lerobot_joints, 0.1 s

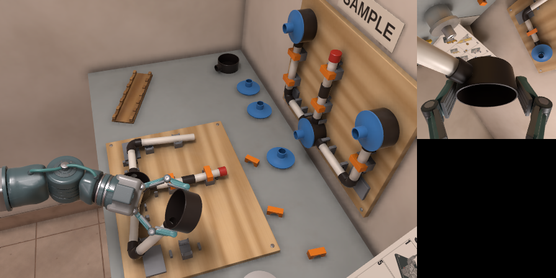R joints -4 79 24 24 -86 -30 121, 747 -60 1049, 88 -44 -19, 47 74 48, 78. Torso joints 696. Base. Camera 682 -455 1662, 20 66 -72, 96 -28 1
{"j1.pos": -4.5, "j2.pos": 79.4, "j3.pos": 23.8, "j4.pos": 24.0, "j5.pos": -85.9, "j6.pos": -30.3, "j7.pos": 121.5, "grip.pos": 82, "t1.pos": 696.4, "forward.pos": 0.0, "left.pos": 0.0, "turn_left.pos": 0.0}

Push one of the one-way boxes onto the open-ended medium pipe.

{"j1.pos": -2.9, "j2.pos": 82.9, "j3.pos": 44.6, "j4.pos": 44.8, "j5.pos": -53.4, "j6.pos": -34.0, "j7.pos": 88.4, "grip.pos": 71, "t1.pos": 696.4, "forward.pos": 0.0, "left.pos": 0.0, "turn_left.pos": 0.0}
